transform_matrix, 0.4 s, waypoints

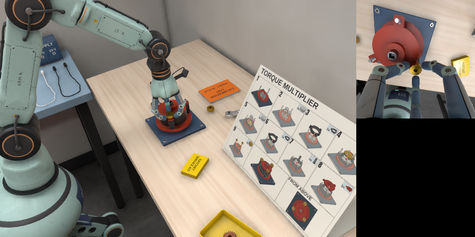R 417 -42 100, 1 0 -100, -30 -95 0, 31, tips 0 -23 146, 20 12 146, -20 12 146. Base. Camera 122 -908 791, 27 74 -62, 89 -44 -14
matrix: 0.953 -0.302 0.006 0.417 -0.302 -0.953 -0.004 -0.042 0.008 0.002 -1.000 0.100; gripper: 0.031; thumb: 0.000 -0.023 0.146; index: 0.020 0.012 0.146; middle: -0.020 0.012 0.146
base: 0.000 0.000 0.000

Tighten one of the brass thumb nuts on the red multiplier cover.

matrix: 0.788 0.615 0.002 0.417 0.615 -0.788 -0.004 -0.041 -0.001 0.004 -1.000 0.100; gripper: 0.034; thumb: 0.000 -0.025 0.146; index: 0.022 0.013 0.146; middle: -0.022 0.013 0.146
